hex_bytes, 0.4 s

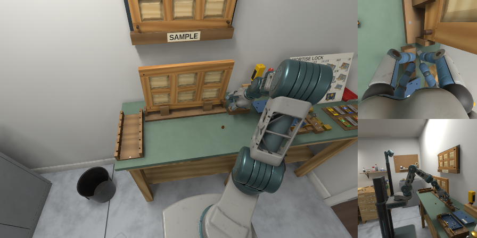R 324 614 666, -8 84 53, 60 -39 70, 20, tips 0 -19 157, 20 0 158, 0 20 157, -20 0 158. Base. Head -9 49. Camera 657, 0 75 66, 100 0 0

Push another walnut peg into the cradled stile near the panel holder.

79B8FD7EAA9A5837FBDF7800800800800800800800800800800800800800800800800800
